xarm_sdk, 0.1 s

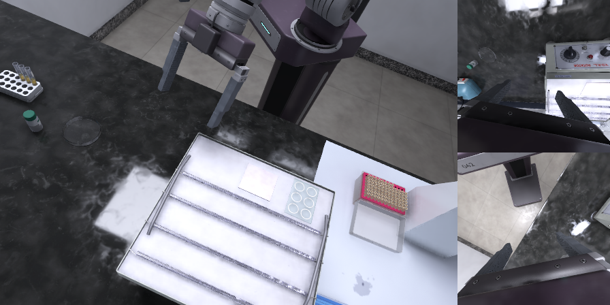R 405 35 1147, 0 0 -100, 0 100 0, 110. L 485 365 1108, 42 24 -87, -48 88 1, 110. Camera 633 707 1511, -36 -45 -82, -90 39 18
right.set_servo_cartesian([405.4, 34.6, 1147.2, -179.8, -0.1, -180.0])
right.set_gripper_position(850)
left.set_servo_cartesian([484.9, 364.5, 1108.2, 179.2, 29.1, -152.0])
left.set_gripper_position(849)

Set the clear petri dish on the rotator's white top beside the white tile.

right.set_servo_cartesian([405.6, 34.3, 1147.2, -179.9, 0.0, -180.0])
left.set_servo_cartesian([520.6, 323.8, 1090.7, 179.8, 29.0, -158.0])
left.set_gripper_position(850)
